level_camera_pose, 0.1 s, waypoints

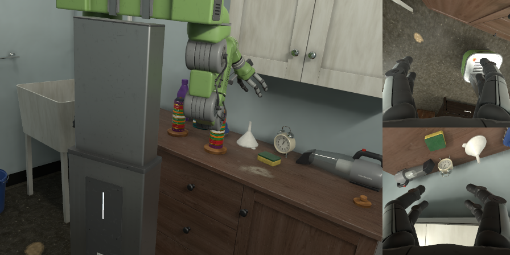R 311 303 1538, 61 71 34, -47 -1 88, 80, tips 18 -49 146, 18 48 147, -18 47 146, -18 -48 146. L -453 588 1657, 0 100 0, 92 0 -39, 126, tips 18 74 147, 18 -74 147, -18 -74 147, -18 74 147. Base. Camera 646, 3 31 95, 100 -9 0
R578576634561571534453499588080t500500500i500500500m500500500r500500500 L387647664500600500592500461126t500500500i500500500m500500500r500500500 B500500500

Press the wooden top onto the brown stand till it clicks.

R605573607563574521469500595081m500499500
